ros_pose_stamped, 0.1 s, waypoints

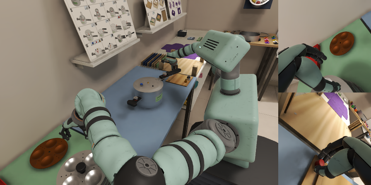R 504 -634 24, 0 0 -100, -15 -99 0, 15, tips 13 24 104, 20 52 105, 5 53 106. L 542 383 217, 0 0 -100, -91 -41 0, 59, tips 12 -4 104, 18 -75 105, 3 -76 105. Base. Camera 113 611 685, 44 -70 -56, -87 -49 -5
right_pose: {position: {x: 0.5042, y: -0.6335, z: 0.0238}, orientation: {x: -0.997, y: 0.077, z: 0.001, w: 0.002}}
right_gripper: {position: 0.0153}
right_thumb: {thumb_x: 0.0129, thumb_y: 0.0243, thumb_z: 0.1043}
right_index: {index_x: 0.0202, index_y: 0.0518, index_z: 0.1053}
right_middle: {middle_x: 0.0055, middle_y: 0.0526, middle_z: 0.1057}
left_pose: {position: {x: 0.5423, y: 0.3832, z: 0.2174}, orientation: {x: -0.841, y: 0.541, z: 0.001, w: 0.001}}
left_gripper: {position: 0.0592}
left_thumb: {thumb_x: 0.0125, thumb_y: -0.0037, thumb_z: 0.1041}
left_index: {index_x: 0.0180, index_y: -0.0755, index_z: 0.1053}
left_middle: {middle_x: 0.0033, middle_y: -0.0756, middle_z: 0.1050}
base: {forward: 0.0000, left: 0.0000, turn_left: 0.000}

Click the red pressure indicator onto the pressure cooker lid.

right_pose: {position: {x: 0.5043, y: -0.6342, z: 0.0238}, orientation: {x: -0.997, y: 0.079, z: 0.001, w: 0.003}}
right_gripper: {position: 0.0102}
right_thumb: {thumb_x: 0.0129, thumb_y: 0.0283, thumb_z: 0.1043}
right_index: {index_x: 0.0202, index_y: 0.0468, index_z: 0.1053}
right_middle: {middle_x: 0.0055, middle_y: 0.0530, middle_z: 0.1047}
left_pose: {position: {x: 0.5421, y: 0.3836, z: 0.2174}, orientation: {x: -0.841, y: 0.541, z: 0.001, w: 0.003}}
left_gripper: {position: 0.0593}
left_thumb: {thumb_x: 0.0127, thumb_y: -0.0041, thumb_z: 0.1042}
left_index: {index_x: 0.0179, index_y: -0.0756, index_z: 0.1053}
left_middle: {middle_x: 0.0033, middle_y: -0.0758, middle_z: 0.1050}
base: {forward: 0.0006, left: 0.0007, turn_left: 0.000}
